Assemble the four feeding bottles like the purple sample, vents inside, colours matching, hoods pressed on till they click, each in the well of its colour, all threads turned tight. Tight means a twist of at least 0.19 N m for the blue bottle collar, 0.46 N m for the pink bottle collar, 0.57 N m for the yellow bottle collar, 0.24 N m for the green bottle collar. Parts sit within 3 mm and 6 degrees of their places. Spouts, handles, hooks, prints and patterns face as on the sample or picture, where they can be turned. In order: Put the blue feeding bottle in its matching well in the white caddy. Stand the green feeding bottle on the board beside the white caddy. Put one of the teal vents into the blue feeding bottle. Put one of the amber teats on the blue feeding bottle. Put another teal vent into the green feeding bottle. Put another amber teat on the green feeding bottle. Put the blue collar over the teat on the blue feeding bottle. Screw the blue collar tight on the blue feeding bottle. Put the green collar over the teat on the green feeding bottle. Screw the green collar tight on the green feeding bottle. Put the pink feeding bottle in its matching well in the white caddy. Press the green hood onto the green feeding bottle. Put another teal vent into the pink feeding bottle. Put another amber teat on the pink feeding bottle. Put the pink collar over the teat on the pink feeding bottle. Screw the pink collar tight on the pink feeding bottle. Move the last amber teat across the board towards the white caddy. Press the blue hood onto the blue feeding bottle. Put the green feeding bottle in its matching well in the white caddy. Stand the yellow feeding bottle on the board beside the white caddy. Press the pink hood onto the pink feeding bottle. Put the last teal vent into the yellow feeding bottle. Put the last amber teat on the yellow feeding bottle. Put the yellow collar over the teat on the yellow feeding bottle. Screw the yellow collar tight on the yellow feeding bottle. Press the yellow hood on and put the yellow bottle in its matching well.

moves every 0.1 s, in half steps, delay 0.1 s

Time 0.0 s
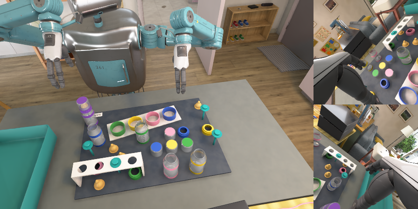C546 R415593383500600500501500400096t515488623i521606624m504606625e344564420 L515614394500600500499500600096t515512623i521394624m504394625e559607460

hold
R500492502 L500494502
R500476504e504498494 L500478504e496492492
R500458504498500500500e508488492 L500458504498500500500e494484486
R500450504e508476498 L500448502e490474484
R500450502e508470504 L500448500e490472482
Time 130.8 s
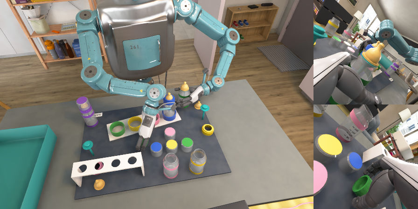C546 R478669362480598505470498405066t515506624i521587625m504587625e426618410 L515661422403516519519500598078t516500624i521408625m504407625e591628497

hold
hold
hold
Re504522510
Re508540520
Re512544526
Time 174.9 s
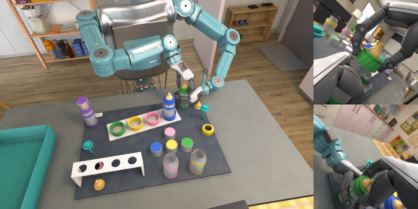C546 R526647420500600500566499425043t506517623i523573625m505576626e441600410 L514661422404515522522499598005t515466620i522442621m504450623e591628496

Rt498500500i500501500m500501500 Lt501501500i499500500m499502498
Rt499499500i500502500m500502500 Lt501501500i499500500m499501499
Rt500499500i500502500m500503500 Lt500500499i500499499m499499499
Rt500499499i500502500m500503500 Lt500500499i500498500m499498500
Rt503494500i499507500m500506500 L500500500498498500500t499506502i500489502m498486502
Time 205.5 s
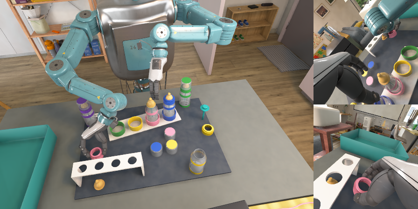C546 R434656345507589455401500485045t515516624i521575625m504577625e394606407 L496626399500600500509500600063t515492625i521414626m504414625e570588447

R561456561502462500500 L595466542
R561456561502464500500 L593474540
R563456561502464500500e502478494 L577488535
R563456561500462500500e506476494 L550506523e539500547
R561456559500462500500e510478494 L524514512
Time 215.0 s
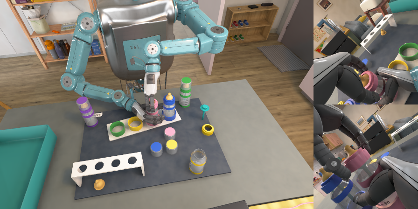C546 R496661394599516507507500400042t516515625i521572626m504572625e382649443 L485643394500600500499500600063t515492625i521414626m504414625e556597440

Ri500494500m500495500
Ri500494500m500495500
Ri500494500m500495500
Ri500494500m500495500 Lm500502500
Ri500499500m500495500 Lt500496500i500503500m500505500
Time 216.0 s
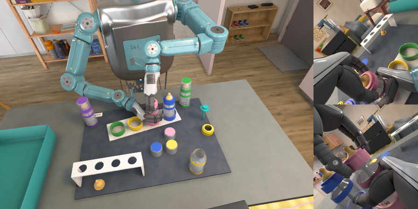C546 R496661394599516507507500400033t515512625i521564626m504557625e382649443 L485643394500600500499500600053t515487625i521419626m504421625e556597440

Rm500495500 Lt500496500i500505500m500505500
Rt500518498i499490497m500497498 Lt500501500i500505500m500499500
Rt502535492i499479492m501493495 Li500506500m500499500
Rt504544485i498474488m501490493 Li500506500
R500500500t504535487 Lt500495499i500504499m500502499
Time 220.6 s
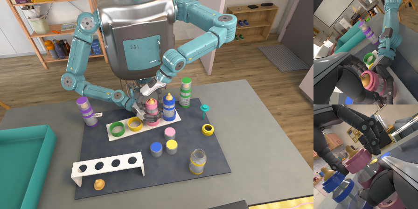C546 R496661394599516507507500400003t514529620i518554621m505541616e382650444 L486644394501600500586499551061t515491624i521416625m504416625e566585444

L500500500500418502500e498506498
L500498498500410502500
L500498496500402502500
Rt503530490m500495496 L500498496500394500500
L500500498500388500500
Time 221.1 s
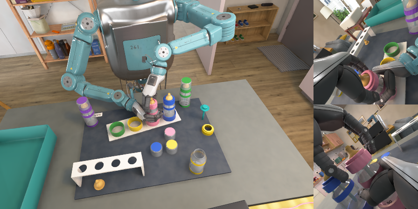C546 R496661394599516507507500400003t514529621i518554621m505541616e382650443 L486644394500600501520499598061t515491624i521416625m504416625e560585441

L502500498498384500500
L502500498500384498500
L502500500502384498500e398512474
L500500502500400498500
L500500502500444498500
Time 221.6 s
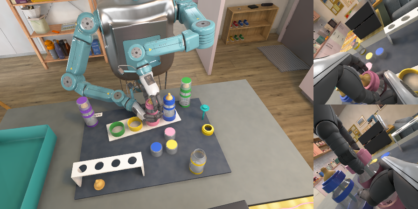C546 R496661394599516507507500400004t514529621i518554621m505541615e382650444 L486644393499600499429500570061t515491624i521416625m504416625e537589434

L500502502
L500500500500498500500
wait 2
Lt500498500i500502500m500501500
Lt500495500i500505500m500505500
Lt500495500
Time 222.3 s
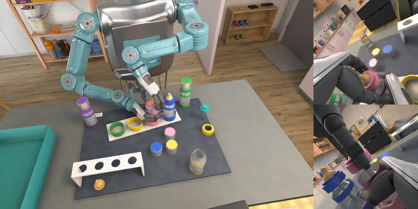C546 R496661394599516507507500400004t514529621i518554621m505541615e382650444 L486644393500600500423500564060t515491624i521417625m504416625e535589434

Lt500495500i500505500m500505500
Lt500496500i500505500m500504500
Lt500496500i500505500m500504500
Lt499501500i500502500m500504500
Li499500500m500504501
Lt500497500i500502500m499500500
Lt501480497i499512498m500504499
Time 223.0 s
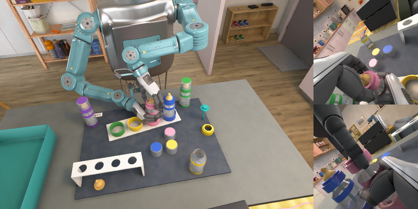C546 R496661394599516507507500400004t514529621i518554621m505541615e382650444 L486644393500600500423500564046t515484624i521424625m504424625e535589434

Lt502467492i499521495m500509497
Lt503461488i499526493m501513496
L500500500500502500500
L500502498500536500500t503462488i500528492m500515496
L500502498500582500500
L502502500500608500500t503461487m500514496e592480520
L500502500500616500500
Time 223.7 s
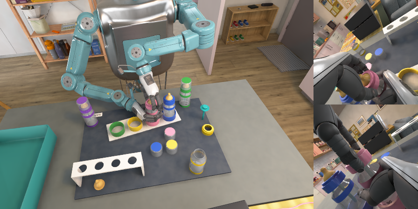C546 R496661394599516507507500400004t514529621i518554621m505541615e382650443 L486644393500600500461500592043t515484625i522425625m503426625e547587436

L498502500500616500500
L498502502500616500500e583496537
L500502502500608500500
L500502502502598500500e544488525
L500502502502590500500
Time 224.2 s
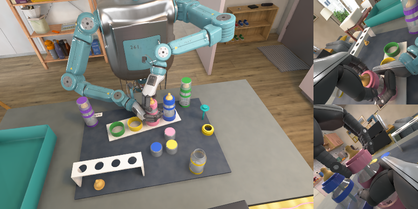C546 R496661394599515507507500400004t514529621i518554621m505540615e382650444 L486644394501600500555500584043t515483625i522425625m503426625e565585444

L500502502502586502500
R500502500 L500502500502584502500
L502502500502584500500e486530490
L500502500500586498500
L500502500500590498500
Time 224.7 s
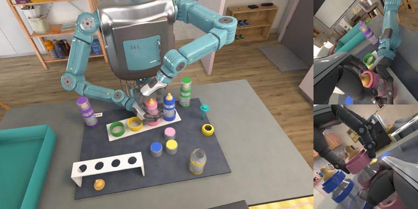C546 R496661394599515507507500400004t514529621i518554621m505541615e382650444 L486645394500600500597500523043t515483625i523425625m503426625e564591443

L500502502500598498500e431528469
L502502502500608498500
L500502500500614498500
L502502500500614498500
L502500500498578498500
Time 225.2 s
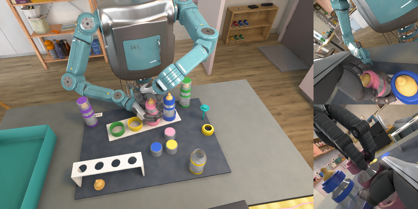C546 R496661394599515507507500400004t514528621i518554621m505541615e382650444 L486645394499600500575501434043t515483625i523425625m503426625e538596435

L500500500498534498500
L502500500
hold
hold
Lt501475494i498516496m501508498
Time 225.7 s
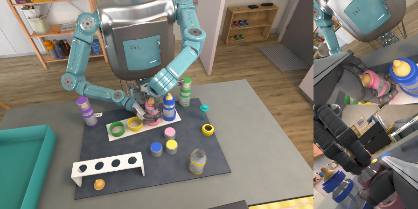C546 R496661394599515507507500400004t513528621i518554621m505541615e382650444 L486645394499600500564500424044t515484625i522425625m503426625e532595434

Lt500496500i500503500m500501500
Lt500501500i500499500m500499500
Lt500501500i501498500m500498500
Lt500501500i500498500m500498500
Rt503531489i502483493m500496499 Lt500501500i500498500m500497500
Lt500506499i500493500m500493500
Lt500506499i499492500m500492500
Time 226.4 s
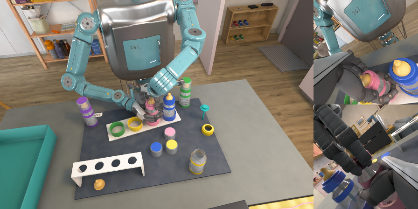C546 R496661394599515507507500400004t513529621i520554621m505541616e382650444 L486645394500600500564500424050t516487625i523422626m503423625e532595434

Ri499489497m500494496 Lt500504500m501494500
Ri498491497 Lt500501500i499498500
L500500500500484500500t500499500e524496502
Ri498487495 L500500498500442500500
Rt504530489i498485494 L500502498500404500500e620504524
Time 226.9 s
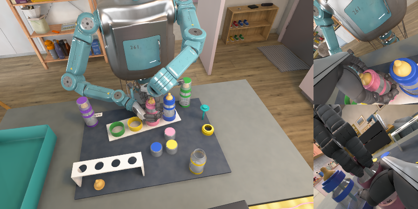C546 R496661394599515507507500400004t513529621i522555622m505541616e382650444 L486645394500600499571499430062t515492624i521415626m504416625e539595435

L500502500500386500500
L500498500500386502500
L498498500500396504500e583466535
L498500500500404502500
L500500500500414502500e532434519
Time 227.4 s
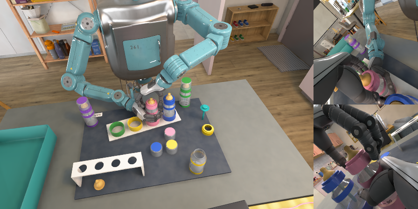C546 R496661394599516507507500400003t514529621i521554622m505541616e382650443 L486645394501600500598499518061t516491624i521415626m504416625e564589443

L500500500500422502500
L500500500502424502500e502458506
L498500500502420502500e500504500
L498500500500414502500e494546492
L500500496498406500500e476550482
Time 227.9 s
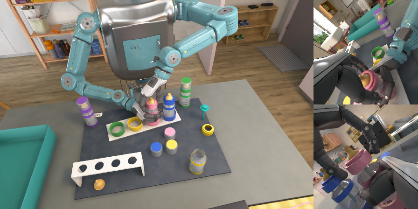C546 R496661394599516507507500400003t514529621i521554622m505541616e382650444 L486645394501600501562499578061t515491624i521415626m504416625e565584444

L502498494498396500500
L500498496498388500500
L502498498500384500500e411504464
Rt504530489m500494495 L502500498500384500500e399496466
L502500500500384498500
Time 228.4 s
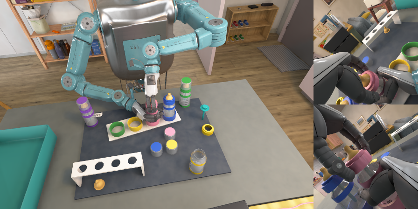C546 R496661394599516507507500400003t514529621i521554622m505541616e382650444 L486645393499600500471500596061t515491624i521415626m504416625e547588436

L500500502500398498500e410510482
L500502502502438498500
hold
hold
hold
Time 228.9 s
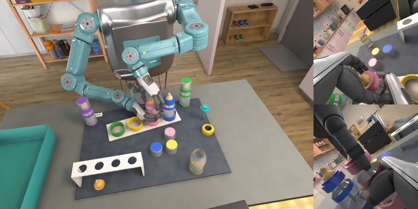C546 R496661394599516507507500400003t514529621i521554622m505541615e382650444 L486645393500600500423500564061t515491624i521415626m504416625e535590434

L500500500t500498500m500501500
Lt500494500i500505500m500505500
hold
Lt500495500m500505500
Lt500496500i500505500m500505500
Lt499501500i500505500m500505500
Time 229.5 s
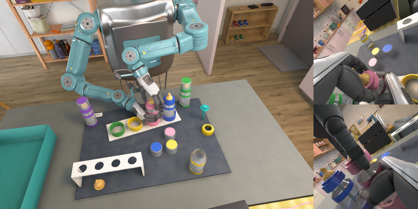C546 R496661394599516507507500400003t514529621i521554622m505541615e382650443 L486645394500600500423500564050t516486624i521420626m504422625e535590434

Li500505500m500505500
Li500502500m500499500
Lt501488499i499506499m500502500
Lt502472495i499515497m500506498
L500500500500502500500t503461489i499524493m500512496
L500500500500532500500t503462489i499525493m500513496
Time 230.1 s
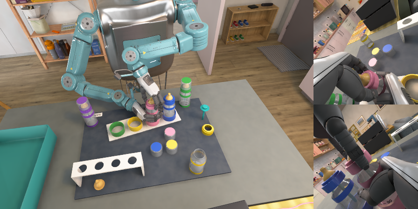C546 R496661394599516507507500400003t514529621i521554622m505541615e382650443 L486645394500600500424500565045t515484624i521424625m504425625e535590434

L500500498500576500500t503461488i499528492m500515496
L500500498500606500500e590480520
L500500500500616502500i500527492m501513497
Rt505530489i500486495m500495497 L498500502500616502500e595490534
L498502502500616500500
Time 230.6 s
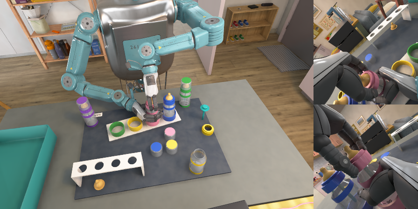C546 R496661394599516507507500400003t515529621i521554622m505541615e382650444 L486645393500600500499500600044t515484624i522426625m504426625e556586439

L498500502500608500500
Ri498489497 L498502502502598502500e542488523
L500502502502592502500
L500500500502586502500
Rt503530490i497486495 L500500500502580500500
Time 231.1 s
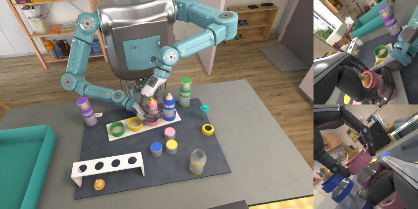C546 R496661394599515507507501400004t516529621i523556623m505541615e382650444 L486645394500600500577500564044t515485625i522426625m504426625e567586445

L500502500500580500500e488528492
Ri498484494 L500502502500584500500
L500500502500588500500
L500500502500596498500
L500502502500608498500e409518462
